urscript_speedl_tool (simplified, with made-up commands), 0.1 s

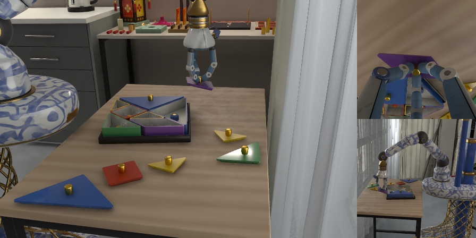R 54 309 1030, 0 100 0, 35 0 -93, 10, tips 0 -13 146, 10 5 146, -12 7 146. Base. Camera 409, -1 40 92, 100 3 0

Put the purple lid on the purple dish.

speedl(in_tool([-0.177, 0.113, 0.003, 0.01, -0.01, -0.72]), a=5)
rq_move(255)
set_thumb([0.000, 0.000, 0.000])
set_index([0.000, 0.000, 0.000])
set_middle([0.000, 0.000, 0.000])
set_base([0.000, 0.000, 0.00])
